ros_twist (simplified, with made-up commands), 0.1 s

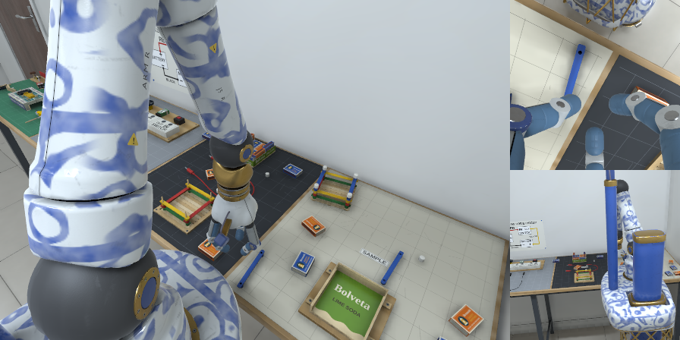R 331 73 86, -1 0 -100, 5 100 0, 31, tips 0 -23 147, 20 12 147, -20 11 147. Base. Camera 25 -224 614, 62 50 -61, 63 -78 0

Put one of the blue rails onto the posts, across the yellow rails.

twist: {linear: {x: -0.002, y: -0.052, z: -0.089}, angular: {x: 0.02, y: 0.05, z: 0.56}}
gripper: {position: 0.031}
thumb: {thumb_x: 0.000, thumb_y: 0.000, thumb_z: 0.000}
index: {index_x: 0.000, index_y: 0.000, index_z: 0.000}
middle: {middle_x: 0.000, middle_y: 0.000, middle_z: 0.000}
cmd_vel: {linear: {x: 0.000, y: 0.000}, angular: {z: 0.00}}
